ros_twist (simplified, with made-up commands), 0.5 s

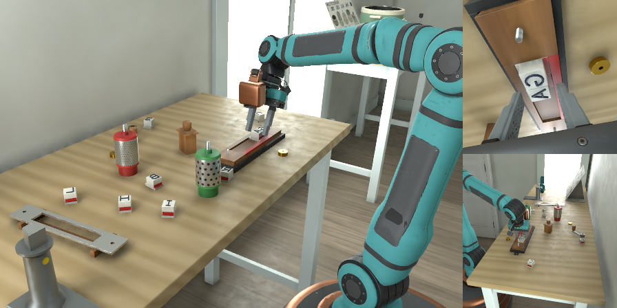R 468 -65 51, -1 40 -92, -100 -3 0, 44. Camera -145 943 518, 52 -74 -42, -82 -58 2

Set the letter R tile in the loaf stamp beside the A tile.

twist: {linear: {x: -0.061, y: 0.139, z: 0.052}, angular: {x: -0.30, y: -0.28, z: -1.00}}
gripper: {position: 0.044}
